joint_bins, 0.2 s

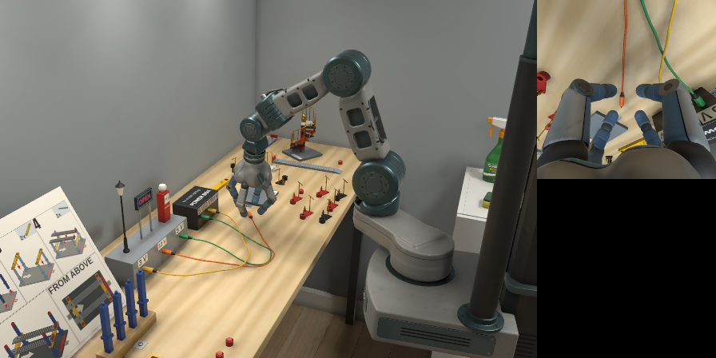R joints 45 -36 15 118 9 39 -6, 535 -218 54, 11 -14 -98, 98 -16 13, 50, tips 0 -35 158, 35 0 158, 0 34 158, -34 0 158. Torso joints 522. Base. Camera 145 1154 780, 22 -89 -41, -97 -25 2

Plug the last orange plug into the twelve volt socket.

128 131 129 128 127 130 138 80 128 128 128 128 128 128 128 128 128 128 128 128 128 128 128 128
